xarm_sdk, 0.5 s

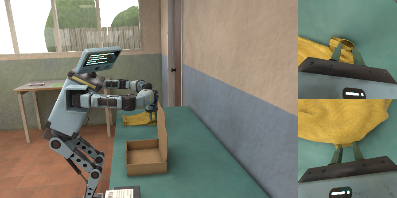R 588 -70 45, 0 0 -100, 92 38 0, 32. L 572 208 42, 0 0 -100, 98 21 0, 34. Base. Camera 400 -1762 693, 9 96 -27, 99 -10 -3
right.set_servo_cartesian([587.8, -69.9, 44.6, 180.0, -0.3, 112.4])
right.set_gripper_position(244)
left.set_servo_cartesian([572.1, 208.5, 42.5, -179.9, -0.2, 102.4])
left.set_gripper_position(262)
base.move(0.0, 0.0, 0.0)

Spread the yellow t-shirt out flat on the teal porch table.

right.set_servo_cartesian([587.8, -69.9, 41.4, 179.9, -0.3, 112.4])
left.set_servo_cartesian([570.9, 210.1, 39.9, -180.0, -0.2, 102.3])
left.set_gripper_position(239)
base.move(0.0, -0.1, 0.0)
